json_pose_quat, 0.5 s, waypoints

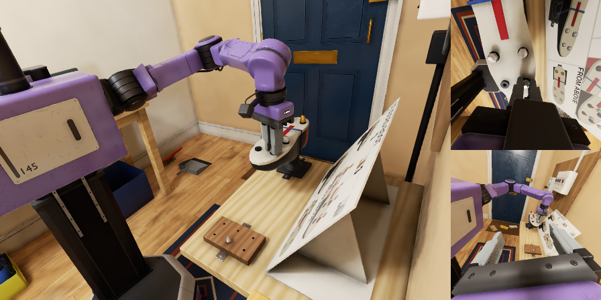R 364 -90 1174, -6 99 -15, 90 12 41, 94. L 484 404 965, 0 0 -100, 98 -18 -1, 14. Camera 827 -36 1293, -67 55 -50, 69 71 -14
{"right": {"position": [0.364, -0.090, 1.174], "rotation": [0.367, -0.392, -0.651, -0.537], "gripper": 0.094}, "left": {"position": [0.484, 0.404, 0.965], "rotation": [0.003, -0.767, -0.642, 0.001], "gripper": 0.014}}

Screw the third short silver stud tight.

{"left": {"position": [0.484, 0.403, 0.964], "rotation": [0.003, -0.939, -0.343, -0.001], "gripper": 0.010}}
